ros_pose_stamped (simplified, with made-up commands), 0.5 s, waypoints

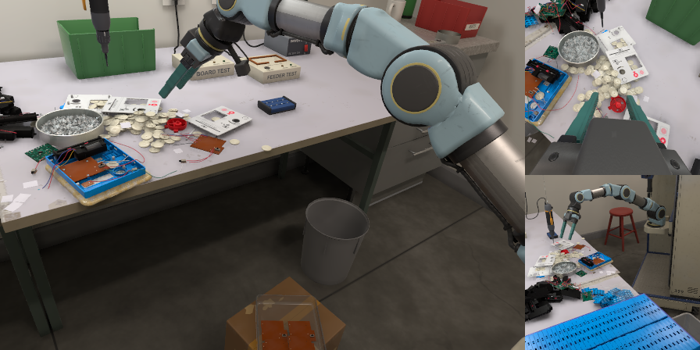R 886 -548 856, 59 -12 -80, -20 -98 0, 52. Camera 589 203 1180, 9 -82 -56, -98 -17 10
pose: {position: {x: 0.8859, y: -0.5477, z: 0.8561}, orientation: {x: 0.943, y: -0.094, z: 0.317, w: 0.030}}
gripper: {position: 0.0520}

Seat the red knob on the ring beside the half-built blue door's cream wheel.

pose: {position: {x: 0.8903, y: -0.5607, z: 0.8474}, orientation: {x: 0.943, y: -0.093, z: 0.318, w: 0.031}}
